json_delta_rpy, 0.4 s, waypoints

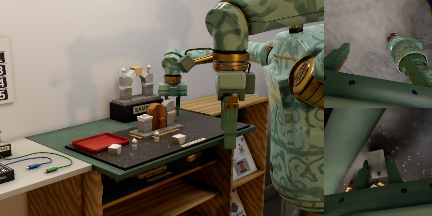R 476 -463 40, 1 0 -100, -99 -14 -1, 29. L 320 440 229, 0 0 -100, 0 -100 0, 110. Base. Camera 378 1256 468, 8 -97 -23, -100 -8 0

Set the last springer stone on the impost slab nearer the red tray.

{"right": {"position": {"x": 2.8, "y": 8.8, "z": 90.5}, "rotation": {"roll": -0.1, "pitch": 0.3, "yaw": -2.0}, "grip": 0.19}, "left": {"position": {"x": -0.1, "y": 0.4, "z": 0.0}}}
